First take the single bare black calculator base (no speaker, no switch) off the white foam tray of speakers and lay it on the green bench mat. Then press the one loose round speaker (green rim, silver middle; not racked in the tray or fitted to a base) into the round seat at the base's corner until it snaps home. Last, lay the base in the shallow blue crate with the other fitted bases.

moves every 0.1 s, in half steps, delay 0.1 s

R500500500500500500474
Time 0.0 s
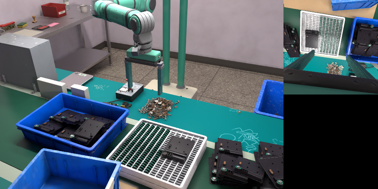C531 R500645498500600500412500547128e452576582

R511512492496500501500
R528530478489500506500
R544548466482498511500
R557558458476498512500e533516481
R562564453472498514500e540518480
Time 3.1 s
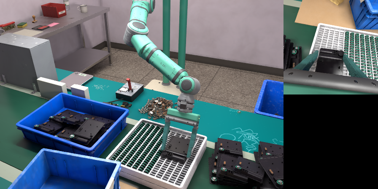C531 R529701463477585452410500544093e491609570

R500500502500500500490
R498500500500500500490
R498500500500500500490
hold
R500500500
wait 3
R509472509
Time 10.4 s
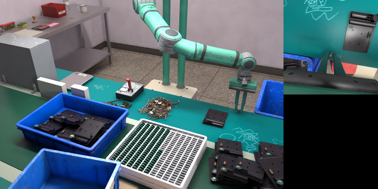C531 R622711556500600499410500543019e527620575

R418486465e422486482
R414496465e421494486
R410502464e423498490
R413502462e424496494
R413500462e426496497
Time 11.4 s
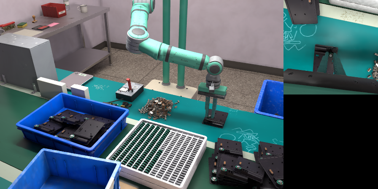C531 R578709536500600500410500543019e489617571

R492512497e498504502
R496504497
R498500500
hold
hold
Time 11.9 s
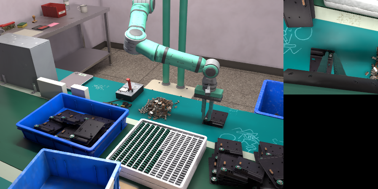C531 R576712536500600500410500544019e489618571

R502506500
R502510502
R502508502
R500506502
hold
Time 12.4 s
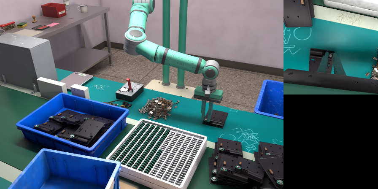C531 R576713536500600500410500544019e489619572

R500500500500500500510
R502500498500500500507
hold
hold
R500498500
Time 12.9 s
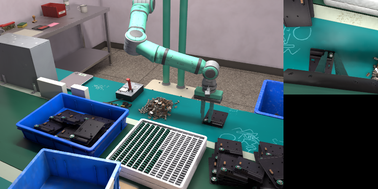C531 R576714536500600500410500544026e489619572

R500490500
R498484500
R498488500
hold
hold
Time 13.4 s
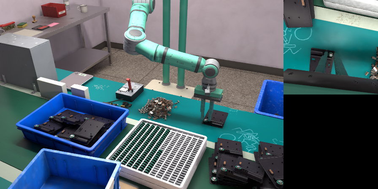C531 R576711535500600500410500544026e489618572

R500500502
R498500500500500500474
hold
hold
R498500500
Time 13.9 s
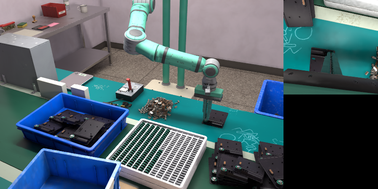C531 R576711536500600500410500544000e489618572

R498502500
R500508502
R502514502
R500516502
R500518500
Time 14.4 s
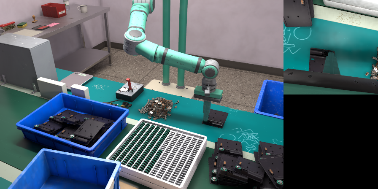C531 R576713536500600500410500544000e488619572

R500522500
R498528502e504508501
R498530502
hold
hold
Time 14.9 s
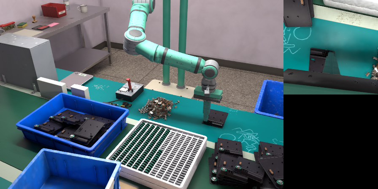C531 R576713536500600500410500544000e489619572

R500506502
R502486502
R514476504493500503500
R524478504485500506540
R531488507483500507540
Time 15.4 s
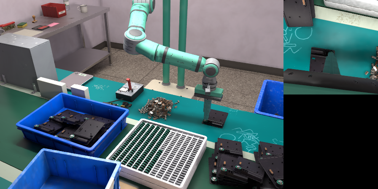C531 R577710536498600496410500544000e491616571

R534494505482502509540e546480493
R532496505482502509540
R528496504482500509540
R522496501487500508524
R518498501491500505500
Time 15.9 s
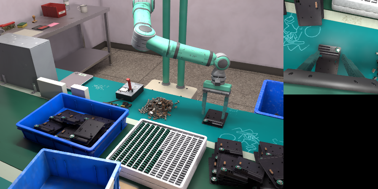C531 R586709538490597480410500544102e503613570

R510498502
R504498501498500500500
R502500500
R500500502
R500502502
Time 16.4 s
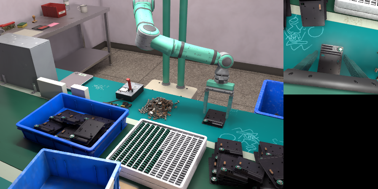C531 R588708538489597477410500544102e504613570

R497516495
R495530493e506512503
R495530493
R497524495
R498514498
